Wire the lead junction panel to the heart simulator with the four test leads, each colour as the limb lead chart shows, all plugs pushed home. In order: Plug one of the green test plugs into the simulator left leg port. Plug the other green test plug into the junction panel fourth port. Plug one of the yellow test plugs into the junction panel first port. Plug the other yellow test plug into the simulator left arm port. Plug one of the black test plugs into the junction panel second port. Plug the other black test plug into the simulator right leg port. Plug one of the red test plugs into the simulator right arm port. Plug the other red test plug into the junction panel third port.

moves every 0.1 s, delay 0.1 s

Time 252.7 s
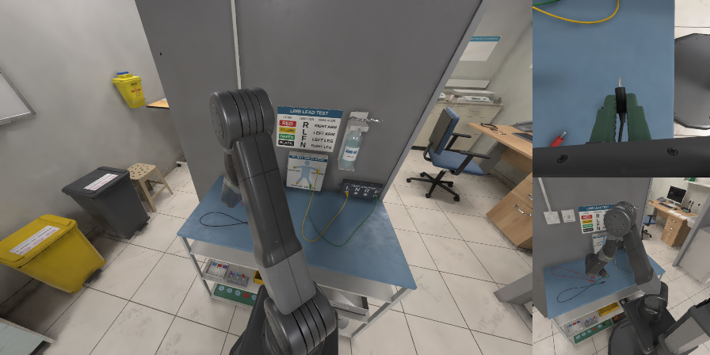C537 R511654377542591497493500400011e496524329

R526457500500488512500
R531460498500487511500
R536464497499487509500
R540470495499487508500
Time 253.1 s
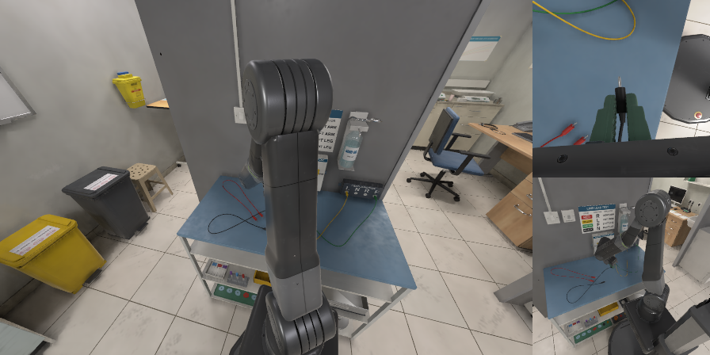C537 R524636377526596503512500401011e513515310

R544476493499487506500
R547482491499486504500
R549486490499486503500
R550491489499487501500
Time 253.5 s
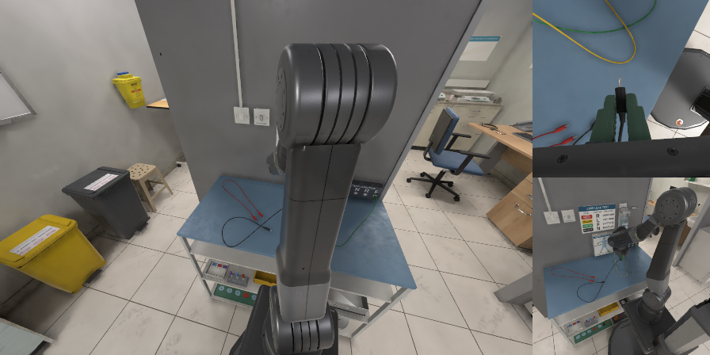C537 R544627373517598507532501405011e520512299

R551496489499487500500
R552500490499487499500
R552503492500487499500
R552506497500487498500
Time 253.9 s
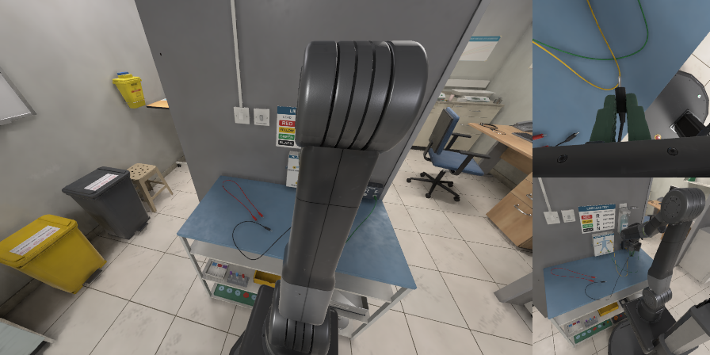C537 R567627369515598510550501414011e525512299

R552510503501486496500
R551514511502485495500
R548517516503485495500
R544520523504485495500
